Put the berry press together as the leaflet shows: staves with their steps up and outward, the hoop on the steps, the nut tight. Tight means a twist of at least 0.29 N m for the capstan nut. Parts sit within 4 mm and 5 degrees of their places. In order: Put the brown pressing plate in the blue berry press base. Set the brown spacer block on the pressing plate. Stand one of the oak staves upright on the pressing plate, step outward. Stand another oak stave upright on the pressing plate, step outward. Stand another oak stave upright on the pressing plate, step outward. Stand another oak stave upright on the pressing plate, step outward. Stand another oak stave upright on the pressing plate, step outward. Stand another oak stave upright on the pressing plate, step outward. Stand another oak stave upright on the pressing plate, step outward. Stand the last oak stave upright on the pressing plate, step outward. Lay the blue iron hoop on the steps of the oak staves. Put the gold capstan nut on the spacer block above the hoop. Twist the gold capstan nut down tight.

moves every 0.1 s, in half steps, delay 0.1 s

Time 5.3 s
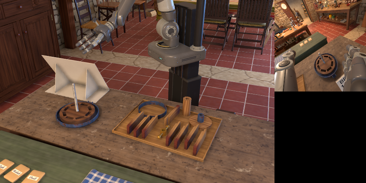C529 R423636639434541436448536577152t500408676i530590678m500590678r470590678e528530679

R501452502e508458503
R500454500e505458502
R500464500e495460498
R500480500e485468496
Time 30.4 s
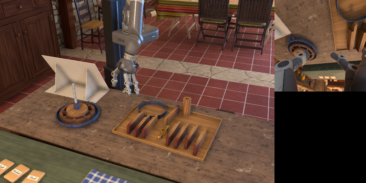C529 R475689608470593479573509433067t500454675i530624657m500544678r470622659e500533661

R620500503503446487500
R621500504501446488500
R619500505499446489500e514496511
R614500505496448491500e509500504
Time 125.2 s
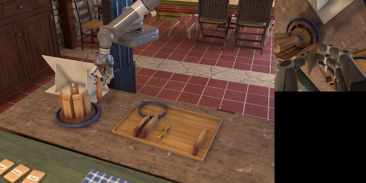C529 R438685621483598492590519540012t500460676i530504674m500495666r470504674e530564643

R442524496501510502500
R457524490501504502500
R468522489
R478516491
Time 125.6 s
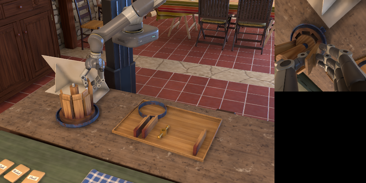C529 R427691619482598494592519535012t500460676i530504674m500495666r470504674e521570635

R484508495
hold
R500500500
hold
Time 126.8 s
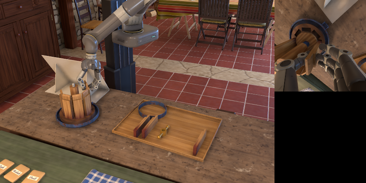C529 R425692617489598483593516534012t500460676i530504674m500495666r470504674e511566633

R500506500
R499504503
R498502505
R499502507
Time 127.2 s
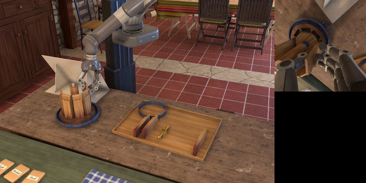C529 R424694618489598483593516534012t500460676i530504674m500495666r470504674e511567633

R498502505
R501504497504500500500
R503508487510500502500
R504512485511500504500
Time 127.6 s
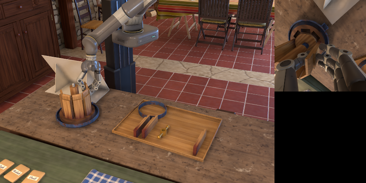C529 R424695617489598486593515534012t500460676i530504674m500495666r470504674e511569632

R503514487511500504500
R502512490510500502500
R503510492
R503506496
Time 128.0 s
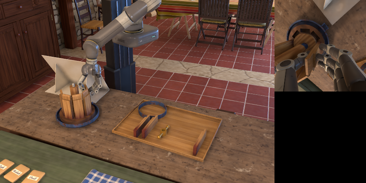C529 R425698615487599493593515535012t500460676i530504674m500495666r470504674e514573630

hold
R500500500
hold
Rt500492500m500506505
Rt500487500m500508506
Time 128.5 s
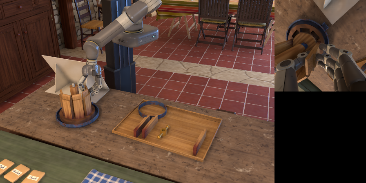C529 R425698615487599492593515535012t500460675i530504674m500495666r470504674e514574630

Rt500483499m500511506
R500500500502500499500t500489500m500509505
Rt500499500m500503503
Rt500509500m500499501
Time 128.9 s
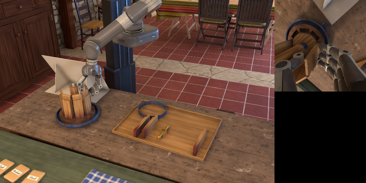C529 R425698615487599493593514535036t500447675i530504674m500507674r470504674e515574630

Rt500516500m500497499
Rt500518499m500497499
Rt500516499
Rt500501500
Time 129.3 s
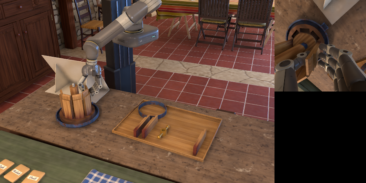C529 R425698615487599493593514535017t500463675i530504674m500503673r470504674e514574630

Rt500492501
Rt500482500
Rt500484500
Rt500493500
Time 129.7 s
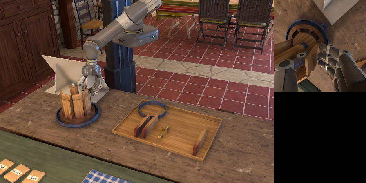C529 R425698615488599493593514535028t500452676i530504674m500503673r470504674e514574630

Rt500501500
Rt500507500
Rt500511500
Rt500512500
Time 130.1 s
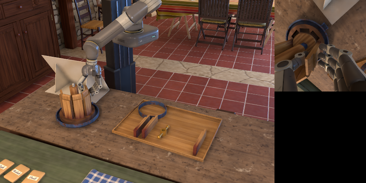C529 R425698615487599493593514535025t500455676i530504674m500503673r470504674e514574630

Rt500504500
Rt500497500
R500496500t500494500
R500480500t500494500m500501500
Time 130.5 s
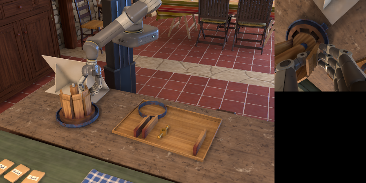C529 R425698615488599493593514535021t500459676i530504674m500503673r470504674e514574630

R499462498
R499440498500498500500
R504426496500494500500
R518424491500488500500
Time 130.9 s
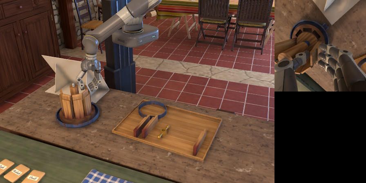C529 R425688615488599493592514536026t500454676i530504674m500504673r470504674e516569633

R536434482500478500500
R559454470501468502500
R579474461501462502500
R597494452501456502500
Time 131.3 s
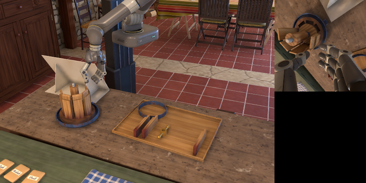C529 R438675609489599490581515556027t500454676i530504674m500504673r470504674e526557645

R605506445501454502500e547482539
R610510443499454503500e543486537
R611510444498452501500e542492535
R610512447499452503500e539498529
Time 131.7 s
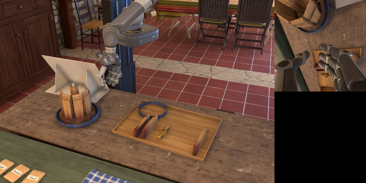C529 R462677597491599486556517581027t500454676i530504674m500504673r470504674e536555653

R609512445497454504500
R608514444497454504500
R607518446497454504500
R607518446496454504500
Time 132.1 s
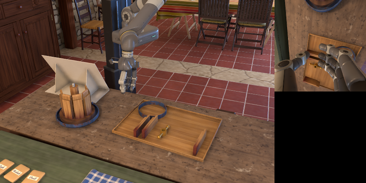C529 R483679586493598483528519594027t500454676i530504674m500504673r470504674e542555657

R607518446496454504500
R607520446496454506500
R607522446496454506500
R607524446495454507500
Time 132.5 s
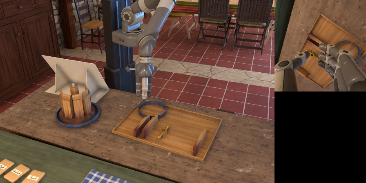C529 R510684573495597478488521597027t500454676i530504674m500504674r470504674e550561660

R607524446495454507500
R607524446495454507500
R605526447495454507500
R605530445493454508500
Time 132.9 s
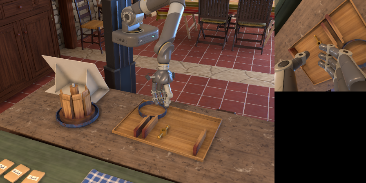C529 R534690561498597474453522586027t500454676i530504674m500504674r470504674e556569659

R605532445493454508500
R604534448493456508500
R599536448494456510500
R596542450493458508500
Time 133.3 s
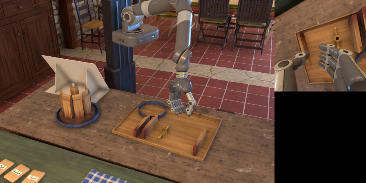C529 R557698550500595470425520563027t500454676i530504674m500504674r470504674e559582656

R583546456493464508500
R563550466494472505500
R544552476495480503500
R521548485496488502500
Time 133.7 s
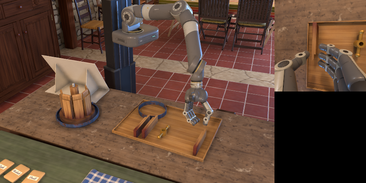C529 R573708543502594467412517544027t500454676i530504674m500504674r470504674e560597651

R507538492
R501520497
hold
hold
